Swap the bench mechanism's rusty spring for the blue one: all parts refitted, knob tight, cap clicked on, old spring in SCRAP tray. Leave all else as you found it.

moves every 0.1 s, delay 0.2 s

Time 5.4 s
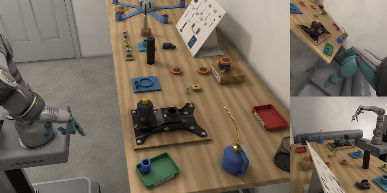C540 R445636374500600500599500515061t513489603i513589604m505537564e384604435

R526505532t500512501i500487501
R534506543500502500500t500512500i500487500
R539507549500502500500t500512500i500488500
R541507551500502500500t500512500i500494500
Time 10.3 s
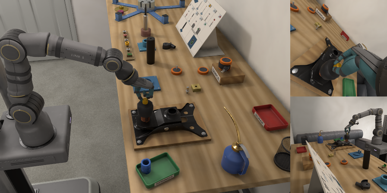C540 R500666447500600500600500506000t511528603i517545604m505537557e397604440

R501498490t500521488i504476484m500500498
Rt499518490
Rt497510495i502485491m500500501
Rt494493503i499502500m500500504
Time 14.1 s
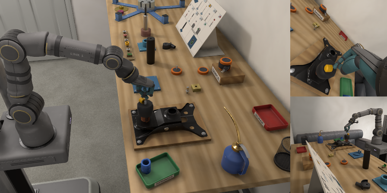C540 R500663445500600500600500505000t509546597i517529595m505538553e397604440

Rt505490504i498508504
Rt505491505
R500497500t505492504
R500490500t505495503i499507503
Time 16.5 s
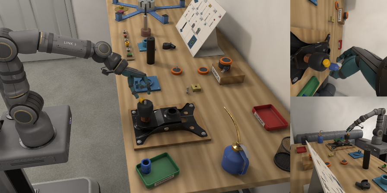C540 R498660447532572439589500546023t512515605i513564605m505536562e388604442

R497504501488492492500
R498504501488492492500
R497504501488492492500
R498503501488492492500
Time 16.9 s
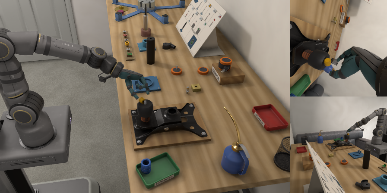C540 R497661448545558432583500555023t512515605i513564605m505536562e385604442

R498503502490492492500
hold
hold
R501500499499499500500
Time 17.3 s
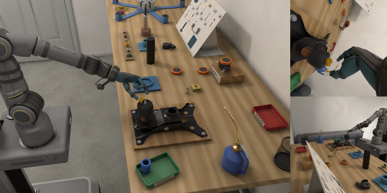C540 R496661448557544430578500563023t512515605i513564605m505536562e383604443

hold
hold
R500506500
R500512500t500503500i499498500
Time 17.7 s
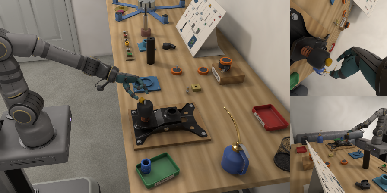C540 R496661449558542430577500564023t512515605i513564605m505536562e383604443

R500516500t500506500i499495500
R501515500i500495500
R501510499t500505500i500495500
Rt500505500i500495500
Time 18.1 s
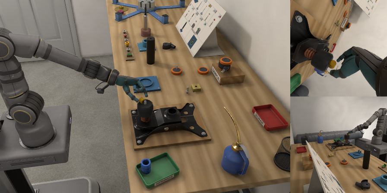C540 R496665449558542430577500564018t512518605i512561605m505536562e385604443

Rt500505500i500495500
R500500500t500505500i500495500
Rt500505500i500495500
Rt500501499i500498499
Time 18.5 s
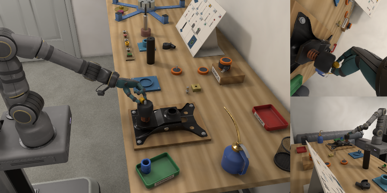C540 R496667448558542430577500564010t513523605i513556605m505536562e386604443

Rt501506498i501494498m500500499
Rt501510497i502490497m500500497
Rt501513496i502488496
Ri502489497m500500497
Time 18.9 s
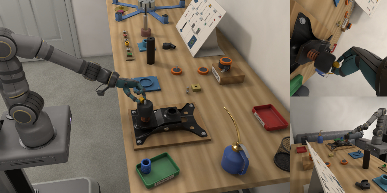C540 R496667449558542430577500564007t513525604i513553605m505536562e386604443

Rm500500497
hold
Rm500500497
hold
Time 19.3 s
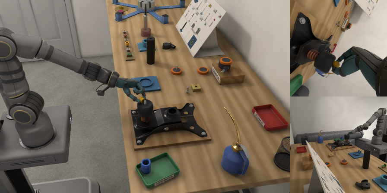C540 R496667449558542430577500564006t513527604i514553605m505536558e386604443

hold
R501500499i501488496m500500498
R502500498
hold
Rt502511497m500501499
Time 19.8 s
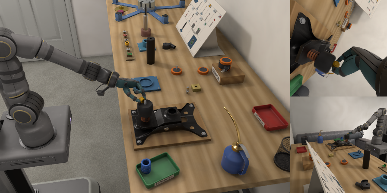C540 R496667449558542430577500564006t512527604i513553605m506536555e386604443

hold
hold
R500493500
R500486500
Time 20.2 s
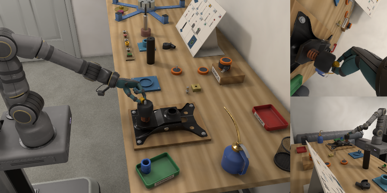C540 R496667448558542430577500564006t513526604i513553605m506537554e386604443

R500481500
R501482499
R501488499
R501494499
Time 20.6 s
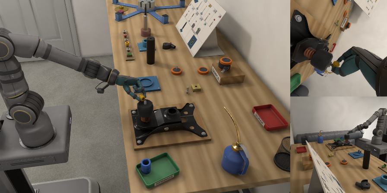C540 R496663448558542430577500564006t513526604i513553605m506537553e384604443

hold
hold
hold
R504501509504502503500
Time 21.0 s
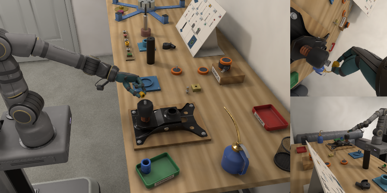C540 R496660448558542430577500564006t513526604i513553605m506537553e382604443

R507502518509504507500
R510503527513505510500
R510503529515505511500
R510504531516505511500
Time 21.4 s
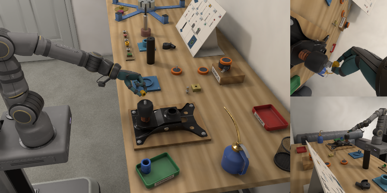C540 R498661452553550432579500562006t513526604i513553605m506537553e384604443

R510504531516506511500
R510504531516505511500
R510504530516505511500t500511497m500500499
R510504530516505510500
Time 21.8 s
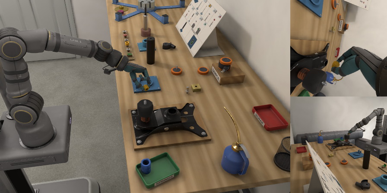C540 R501663464541569440583500556006t513526604i513553605m506537553e393604443

R510505530517506510500
R511505529517506510500
R510506528517505509500
R510507526517505509500
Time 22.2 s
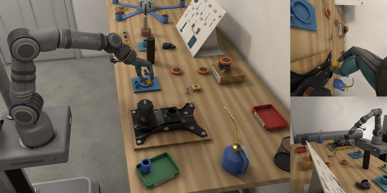C540 R504665475527584453587500550007t513526604i513553605m506537553e402605444

R509508524517505508500
R509510522517506508500
R508512520518505508500
R507514518518505507500
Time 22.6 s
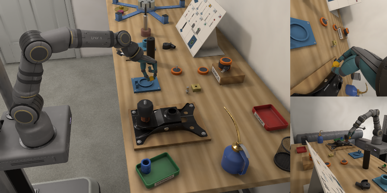C540 R507668486514595471590500544007t513526604i513553605m506537553e411608445

R506517514518505507500
R505519511518505507500
R504522509518505507500
R503525505519505506500
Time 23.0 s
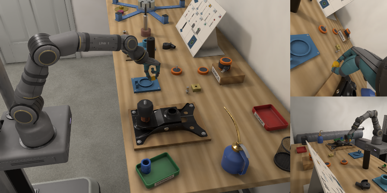C540 R509674493504600492593500538007t513526604i513553605m506537553e417611445

R502528502519504506500
R502530499519504506500
R501532498518505506500
R501533497518505505500
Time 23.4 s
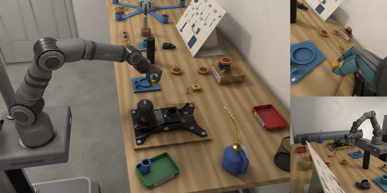C540 R509683496496599515595499532007t513526604i513553605m506537553e422613442

R501532497518504504500
R501527497515503503500
R500521498511503502500
R500515499
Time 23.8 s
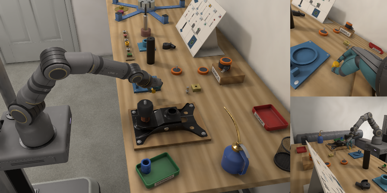C540 R510695496491592537596499527007t513526604i513553605m506537553e428617434

R500511499t500508498i501491498
R500508499t500503499i500497499
R500505499t500499500i500501500
Rt500499500i500501500
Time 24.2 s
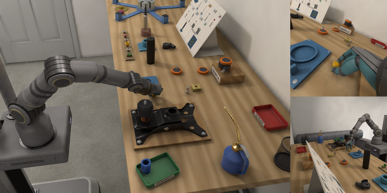C540 R510700496491589544597498525007t512526604i513553605m506537553e432621429

Rt500498500i500502500
Rt500498500i500502500
Rt500494500i500505500m500500502
Rt500491500i500506500m500500505
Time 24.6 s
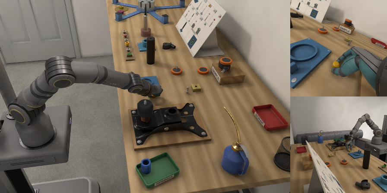C540 R510701496491590544597498525010t512524604i513556605m506537553e432622429

Rt500491500
Rt500493500m500500505
Rt500495500i500501500m500500505
Rm500499504
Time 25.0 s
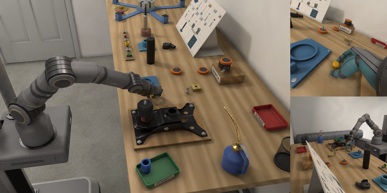C540 R510701496491590544597498525021t513516604i513561605m506537557e432622429

R500500500t500499500
hold
R499500500t500501500m500500501
Rt500502500
Rt500502500
Rt500503500
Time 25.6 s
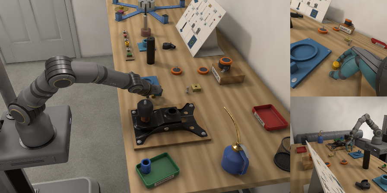C540 R510701496491590544597498525024t513513604i513562605m506536562e432622429

hold
R501494500t500503500
R501485500
R500478500496500500500t500501500
R500477501490500498500
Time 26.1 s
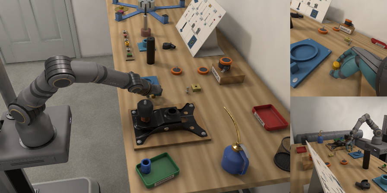C540 R509700496491590544597498525020t513516604i513562605m506536562e432622429

R500479502485499497500
R500482503483500496500
R499485502482500496500
R499486502482500496500
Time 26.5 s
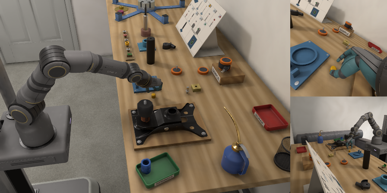C540 R509694496492594534597499525020t513517604i513562605m506536562e427617436

R500487502482500496500e490496521
R500487502482500496500
R500490501486500496500
R500494500492500498500
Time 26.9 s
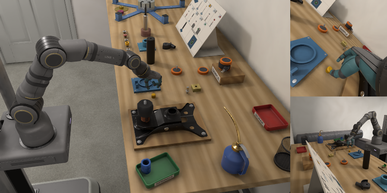C540 R509688496497599510597500525020t513517604i513562605m506536562e422613446

hold
R501499499
hold
hold
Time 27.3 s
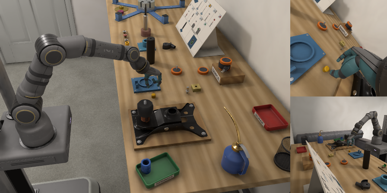C540 R509686496500600500597500525020t513517604i513562605m506536562e421613449

Rt500499500i500502500
Rt500493501i501508501m499501509
Rt500484501i503515501m498510527
Rt500477499i504521499m499535539
Rt500480498i505518498m500546532
Rt500487498i505511498m502538515
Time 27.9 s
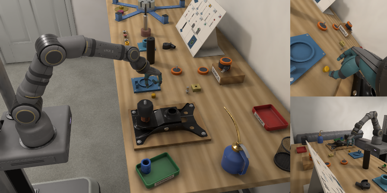C540 R509686496500600500597500525031t513510605i514570606m505537574e421613449

Ri503505499m502524502
Rm501511499
hold
R500493499500505500500t500501500i500497501m500500499
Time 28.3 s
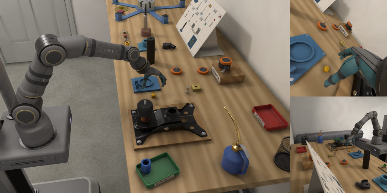C540 R509686496500600500597500525081t513490603i519588605m505582606e421613449

R500481499500512500500t500506502i500494502m500497500
R500467500500522500500t500503501i500498501
R500454500500530500500
R500449497500535500500
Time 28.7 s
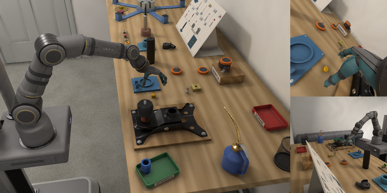C540 R509684496500600500598500520081t513491604i520586605m506588605e420613450

R499450493499537500500
R498457486500538501500
R497464479500538502500
R496473470501538503500
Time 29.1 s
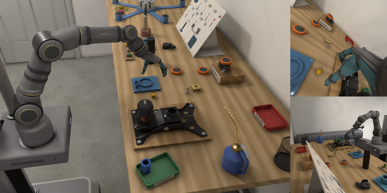C540 R509667495500600501598501479081t513493604i520586605m506586605e418613455

R494482462502537504500
R492489454503537505500
R491495448504537505500
R491498444505537504500
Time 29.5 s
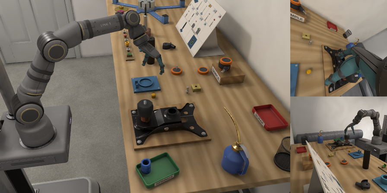C540 R508656486497600503577504437081t513493604i520586605m506586605e420615458

R490500443506537503500
R490500443506537503500
R490500443506537502500
R491503449505538501500
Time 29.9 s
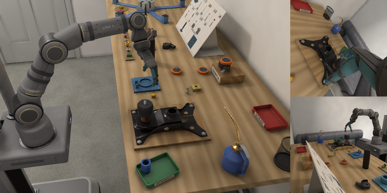C540 R504655467496599512540512409081t513493604i520586605m506586605e421614454

R492509460504538501500
R494517474503537500500
R497525486501537500500
R498530494500537500500
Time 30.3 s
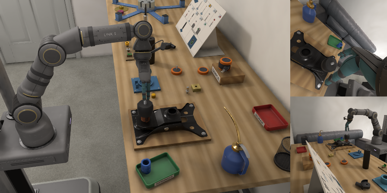C540 R501656449502598520494520402081t513493604i520586605m506586605e423614450

R499533499500538500500
R499531500500536500500
R499528500500532500500
R500520500500524501500
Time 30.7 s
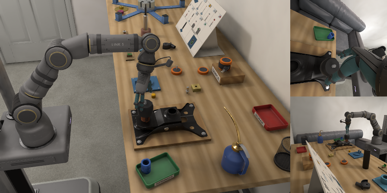C540 R500666445511598518450521416081t513493604i520586605m506586605e428618450

R500511500
R500503500500505500500
hold
hold
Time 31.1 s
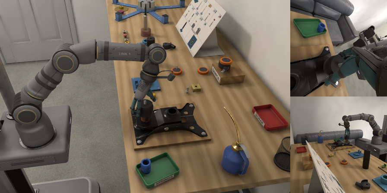C540 R500674445515598513426520436081t513493604i520586605m506586605e433622451

hold
Rt500505500i500497500m500495500
Ri500497500
Rt500505500i500498500m500495500
Rt500504500i501501499m500495500
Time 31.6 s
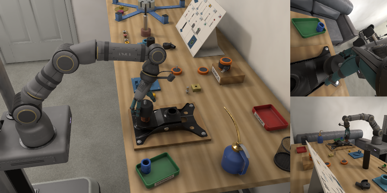C540 R500674445516598513425520437078t513494605i520585606m506585605e433622451

Rt500505500i501503498m500495500
Rt500505500i501504498m500495500
Rt500505500i500508498m500495500
Rt500505500m500495500
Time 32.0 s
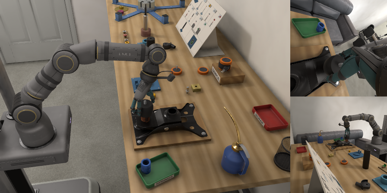C540 R500674445516598513425520437066t513500605i520579607m505578605e433622451

Ri500504499m500498500
Rt500514500i500495501m500493499
R500500499t501524498i499489502m500488498
Rt501526497i499489502m500487498
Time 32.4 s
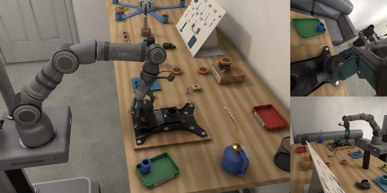C540 R500674445516598513425520437065t513504604i520586605m505575605e433622451

Rt501526496i500491501m500485498
Rt501526496m500484497
hold
hold
R500500498500486500500
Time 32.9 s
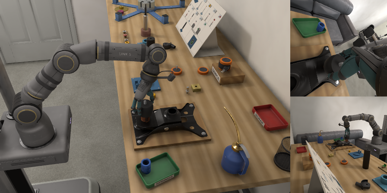C540 R500674446516598513425520437056t513507605i520576607m506575605e433622451

R500500497501474500500
R500500497501468500500
R500500497500472500500
R500499498500482500500
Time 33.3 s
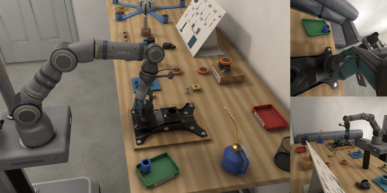C540 R500674446513598515435520427056t513507605i520576607m505575605e431621451

hold
hold
hold
R500500497500483499500t500524496i499495500m500486498
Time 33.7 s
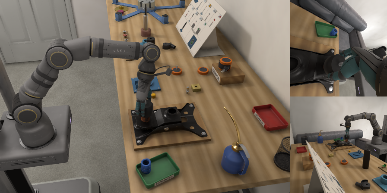C540 R500674446509598518456520413056t514507605i520576607m505575605e428618451

R501500497500465499500t500522497i500497500m500487498
R501500497500448500500t500520498
R502499497500440500500t500519498i500498500
R502500498501436500500t499518498m500488498
